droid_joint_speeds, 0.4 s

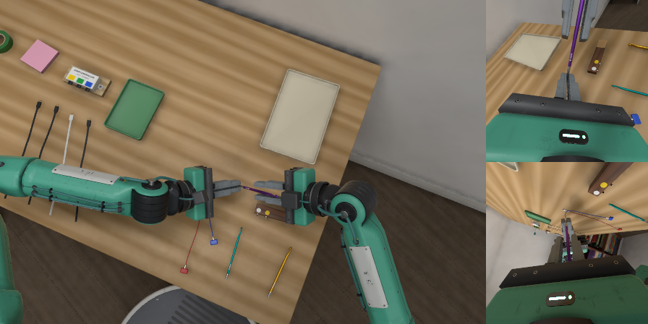R joints 56 18 -51 91 -81 76 100, 564 76 124, -25 80 -55, -74 -52 -42, 18. L joints 57 60 -75 130 30 -43 -163, 549 138 72, 66 -53 -54, -75 -51 -42, 4. Torso joints 549. Camera 414 23 927, 22 15 -96, 54 -84 0

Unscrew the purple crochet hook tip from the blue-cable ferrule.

[-0.17, 0.16, 0.01, 0.43, -0.48, -0.47, 2.16, 0.84, 0.00, 0.00, 0.00, 0.00, 0.01, 0.00, 0.00, 1.00, -0.002]
